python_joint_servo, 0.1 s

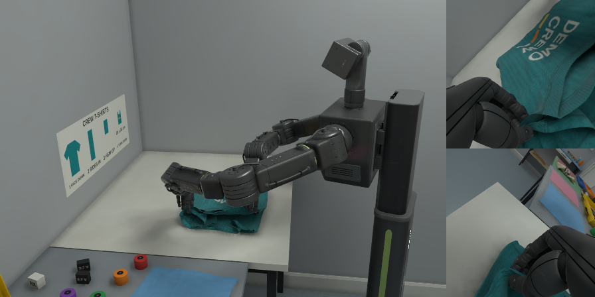R joints 69 3 -87 100 75 -60 -11, 323 184 59, 1 -2 -100, -26 97 -3, 0, tips 13 33 104, 17 44 105, 4 45 105, -11 40 102, -24 42 92. L joints 74 62 -86 85 118 -55 -61, 535 278 56, 2 -5 -100, -34 94 -5, 0, tips 13 -34 103, 18 -47 105, 3 -47 104, -11 -41 102, -23 -43 92. Torso joints 653. Base. Camera -241 1410 775, 46 -82 -34, -88 -48 -3
right.servo_j([1.197, 0.049, -1.519, 1.743, 1.314, -1.050, -0.188])
right.gripper.move(0.000)
right.move_thumb(0.013, 0.033, 0.104)
right.move_index(0.017, 0.044, 0.105)
right.move_middle(0.004, 0.045, 0.105)
right.move_ring(-0.011, 0.040, 0.102)
right.move_little(-0.024, 0.042, 0.092)
left.servo_j([1.284, 1.076, -1.493, 1.475, 2.059, -0.959, -1.068])
left.gripper.move(0.000)
left.move_thumb(0.013, -0.034, 0.103)
left.move_index(0.018, -0.047, 0.105)
left.move_middle(0.003, -0.047, 0.104)
left.move_ring(-0.011, -0.041, 0.102)
left.move_little(-0.023, -0.043, 0.092)
torso.move(0.653)
base.move(0.000, 0.000, 0.000)

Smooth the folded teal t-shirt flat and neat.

right.servo_j([1.198, 0.019, -1.522, 1.723, 1.312, -1.032, -0.178])
right.move_thumb(0.014, 0.045, 0.099)
right.move_index(0.017, 0.038, 0.103)
right.move_middle(0.004, 0.042, 0.104)
right.move_ring(-0.010, 0.041, 0.102)
left.servo_j([1.280, 1.083, -1.494, 1.464, 2.054, -0.970, -1.082])
left.move_thumb(0.014, -0.044, 0.099)
left.move_index(0.017, -0.039, 0.102)
left.move_middle(0.003, -0.043, 0.103)
left.move_ring(-0.010, -0.041, 0.102)
left.move_little(-0.023, -0.044, 0.092)
